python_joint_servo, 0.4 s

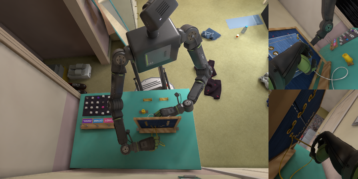R joints 38 27 -21 52 119 -86 -91, 528 -162 127, 4 74 -67, 11 67 74, 0, tips 18 38 107, 20 52 108, 7 45 63, -10 43 56, -22 41 51. L joints 30 19 -53 93 106 -42 -75, 390 -123 136, 5 -72 -69, 6 70 -72, 5, tips 18 -32 107, 18 -62 108, 6 -43 74, -10 -41 66, -22 -40 59. Torso joints 436. Base. Camera 636 -207 1206, -42 0 -91, 30 94 -14
right.servo_j([0.671, 0.472, -0.371, 0.902, 2.074, -1.497, -1.588])
right.gripper.move(0.000)
right.move_thumb(0.018, 0.038, 0.107)
right.move_index(0.020, 0.052, 0.108)
right.move_middle(0.007, 0.045, 0.063)
right.move_ring(-0.010, 0.043, 0.056)
right.move_little(-0.022, 0.041, 0.051)
left.servo_j([0.532, 0.335, -0.917, 1.623, 1.855, -0.730, -1.315])
left.gripper.move(0.005)
left.move_thumb(0.018, -0.032, 0.107)
left.move_index(0.018, -0.062, 0.108)
left.move_middle(0.006, -0.043, 0.074)
left.move_ring(-0.010, -0.041, 0.066)
left.move_little(-0.022, -0.040, 0.059)
torso.move(0.436)
base.move(0.000, 0.000, 0.000)

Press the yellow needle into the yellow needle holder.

right.servo_j([0.682, 0.482, -0.448, 0.935, 2.105, -1.585, -1.612])
right.move_thumb(0.017, 0.047, 0.102)
right.move_index(0.021, 0.041, 0.100)
right.move_ring(-0.011, 0.043, 0.056)
